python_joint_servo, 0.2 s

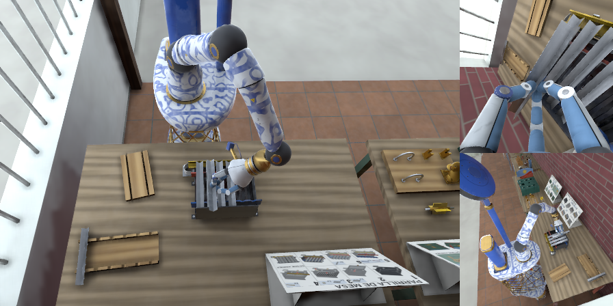R joints -34 41 0 95 -41 75 -33, 493 103 211, 7 -71 -70, 5 71 -71, 0, tips 0 -8 146, 5 4 145, -5 4 146. Torso joints 561. Base. Camera 868 75 1114, -48 8 -87, 6 100 6
arm.servo_j([-0.596, 0.712, -0.001, 1.651, -0.708, 1.302, -0.579])
arm.gripper.move(0.000)
arm.move_thumb(0.000, -0.008, 0.146)
arm.move_index(0.005, 0.004, 0.145)
arm.move_middle(-0.005, 0.004, 0.146)
torso.move(0.561)
base.move(0.000, 0.000, 0.000)

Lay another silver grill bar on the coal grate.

arm.servo_j([-0.680, 0.740, 0.030, 1.583, -0.663, 1.393, -0.518])
arm.gripper.move(0.024)
arm.move_thumb(0.000, 0.013, 0.133)
arm.move_index(-0.020, -0.011, 0.123)
arm.move_middle(0.021, -0.012, 0.123)
